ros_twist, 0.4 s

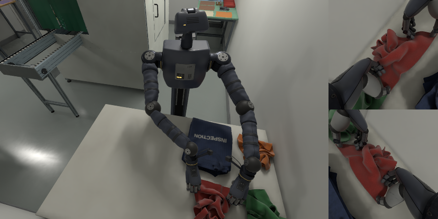R 703 60 840, 5 1 -100, 98 17 6, 39, tips 15 19 124, 21 74 125, 4 74 125, -13 75 121, -28 77 109. L 744 245 838, 0 0 -100, -87 50 0, 40, tips 15 -20 124, 21 -74 125, 4 -74 126, -12 -74 122, -28 -77 109. Base. Camera 976 -88 1767, -66 -4 -75, -5 100 -1

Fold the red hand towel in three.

right_twist: {linear: {x: 0.000, y: 0.000, z: 0.000}, angular: {x: 0.00, y: 0.00, z: 0.00}}
right_gripper: {position: 0.025}
right_thumb: {thumb_x: 0.000, thumb_y: 0.014, thumb_z: 0.000}
right_index: {index_x: 0.000, index_y: -0.017, index_z: 0.000}
right_middle: {middle_x: 0.000, middle_y: -0.018, middle_z: -0.001}
right_ring: {ring_x: 0.000, ring_y: -0.017, ring_z: 0.000}
right_little: {little_x: 0.000, little_y: -0.019, little_z: 0.000}
left_twist: {linear: {x: 0.000, y: 0.000, z: 0.000}, angular: {x: 0.00, y: 0.00, z: 0.00}}
left_gripper: {position: 0.024}
left_thumb: {thumb_x: 0.000, thumb_y: -0.014, thumb_z: 0.000}
left_index: {index_x: 0.000, index_y: 0.016, index_z: 0.000}
left_middle: {middle_x: 0.000, middle_y: 0.020, middle_z: 0.000}
left_ring: {ring_x: 0.000, ring_y: 0.021, ring_z: 0.000}
left_little: {little_x: 0.002, little_y: 0.019, little_z: 0.000}
cmd_vel: {linear: {x: 0.000, y: 0.000}, angular: {z: 0.000}}
